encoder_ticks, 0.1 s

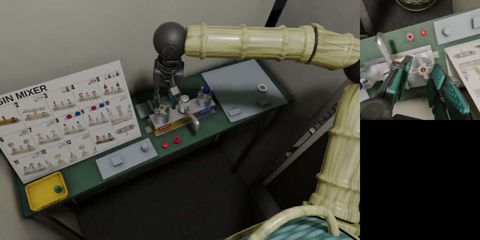R joints 131 29 74 107 -55 -85 -88, 618 -1 181, 0 1 -100, 35 94 1, 37. Torso joints 464. Base. Camera 147 155 832, 50 -22 -84, -29 -95 8
3534,2383,2885,3267,1420,1080,1042,37,464,0,0,2048

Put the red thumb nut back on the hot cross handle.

3532,2408,2891,3313,1417,1085,997,37,464,0,0,2048
